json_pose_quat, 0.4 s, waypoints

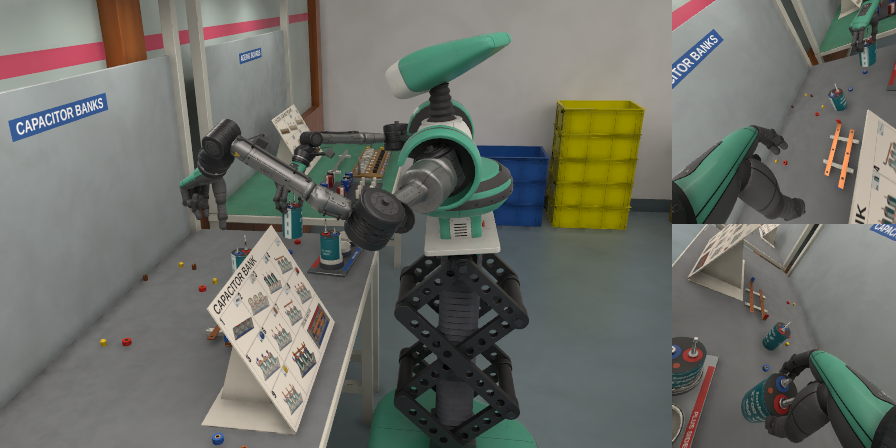R 493 -165 170, 2 1 -100, 55 84 2, 57, tips 16 11 124, 24 83 126, 7 83 125, -10 43 56, -22 42 51. L 519 418 345, 0 -1 -100, -76 65 -1, 73, tips 15 -3 125, 24 -91 126, 6 -91 126, -10 -40 66, -21 -39 59. Base. Camera 39 1565 784, 17 -92 -36, -99 -17 -3
{"right": {"position": [0.493, -0.165, 0.170], "rotation": [0.009, 0.285, 0.958, 0.009], "gripper": 0.057, "thumb": [0.016, 0.011, 0.124], "index": [0.024, 0.083, 0.126], "middle": [0.007, 0.083, 0.125], "ring": [-0.010, 0.043, 0.056], "little": [-0.022, 0.042, 0.051]}, "left": {"position": [0.519, 0.418, 0.345], "rotation": [0.001, 0.420, -0.908, 0.007], "gripper": 0.073, "thumb": [0.015, -0.003, 0.125], "index": [0.024, -0.091, 0.126], "middle": [0.006, -0.091, 0.126], "ring": [-0.010, -0.040, 0.066], "little": [-0.021, -0.039, 0.059]}, "base": [0.000, 0.000, 0.000]}

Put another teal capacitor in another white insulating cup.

{"right": {"position": [0.450, -0.192, 0.172], "rotation": [0.011, 0.060, 0.998, 0.004], "gripper": 0.042, "thumb": [0.018, 0.041, 0.118], "index": [0.023, 0.068, 0.124], "middle": [0.006, 0.067, 0.122], "ring": [-0.010, 0.044, 0.056], "little": [-0.021, 0.041, 0.052]}, "left": {"little": [-0.022, -0.039, 0.058]}}
